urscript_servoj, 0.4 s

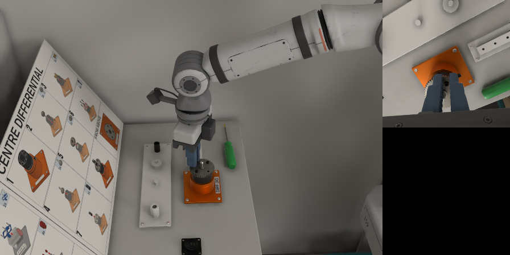R joints 5 22 91 0 66 15, 601 -49 78, 0 0 -100, -36 -93 0, 9. Torso joints 250. Base. Camera 595 675 794, 1 -76 -65, -100 0 -2
servoj([0.0923, 0.3922, 1.5900, 0.0031, 1.1554, 0.2699])
rq_move(234)
set_torso([0.250])
set_base([0.000, 0.000, 0.0000])

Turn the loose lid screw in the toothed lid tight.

servoj([0.0835, 0.3929, 1.5874, -0.0019, 1.1591, -0.2725])
rq_move(255)
